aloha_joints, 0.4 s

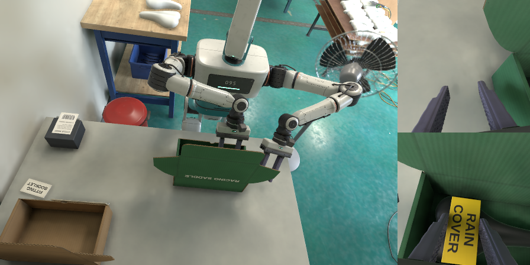R joints 121 12 -103 109 -94 78 98, 463 4 903, 50 -1 -87, -2 -100 0, 54. L joints 122 57 -122 130 -118 54 89, 502 180 862, 62 -20 -76, -1 -97 25, 51. Torso joints 216. Base. Camera 952 -206 1781, -58 8 -81, -3 99 12
[2.121, 1.001, -2.123, 2.276, -2.063, 0.936, 1.553, 0.40, 2.107, 0.205, -1.800, 1.902, -1.633, 1.366, 1.718, 0.42, 0.216, 0.000, 0.000, 0.000]

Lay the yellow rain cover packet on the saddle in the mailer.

[2.120, 1.001, -2.124, 2.275, -2.063, 0.935, 1.553, 0.40, 2.072, 0.195, -1.832, 1.920, -1.682, 1.343, 1.756, 0.59, 0.216, 0.000, 0.000, 0.000]
